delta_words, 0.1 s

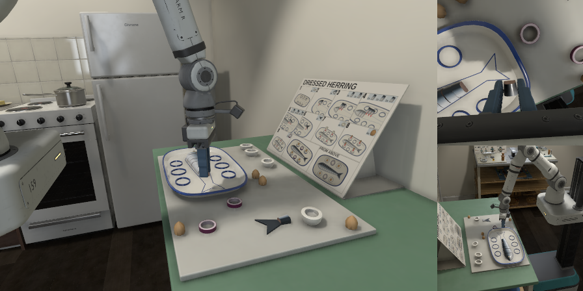R -44 246 607, 1 100 0, -13 0 -99, 22. Camera 327, -1 29 96, 100 4 0

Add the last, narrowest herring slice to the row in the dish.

R left 1 down 3 away 28 tipaway 1 cw 25 close 1
